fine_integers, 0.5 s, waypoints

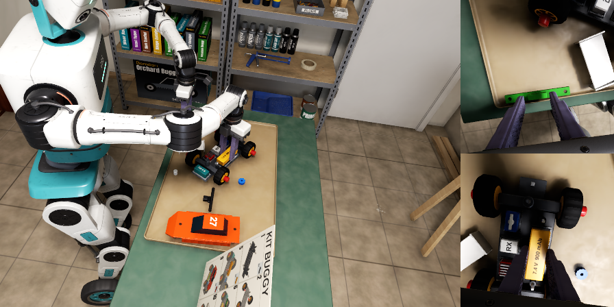R 529 -44 56, 0 0 -100, 70 -71 0, 31. L 392 165 63, 0 0 -100, -29 -96 0, 44. Base. Camera 334 -836 901, 17 67 -72, 98 -15 9
52859,-4420,5611,-29064,-11898,45,3087,39245,16487,6276,-31069,4649,-44,4405,0,0,0

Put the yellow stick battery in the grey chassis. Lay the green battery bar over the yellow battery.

52878,-4425,4413,-29077,-11889,16,0,39254,16484,6282,-31068,4639,-46,4405,0,-4,-4
